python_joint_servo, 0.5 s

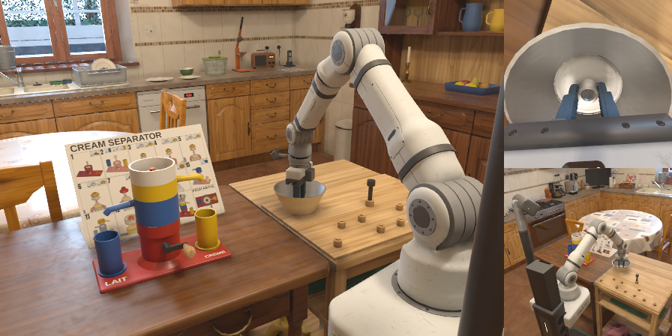R joints 18 45 93 0 42 -41, 614 -176 36, -1 0 -100, 40 -92 -1, 27. Torso joints 486. Base. Camera -256 676 582, 75 -57 -33, -61 -79 -3
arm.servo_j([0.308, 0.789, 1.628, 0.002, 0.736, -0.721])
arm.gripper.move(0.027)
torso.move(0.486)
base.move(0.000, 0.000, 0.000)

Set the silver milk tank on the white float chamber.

arm.servo_j([0.289, 0.725, 1.634, 0.002, 0.793, -0.703])
arm.gripper.move(0.000)
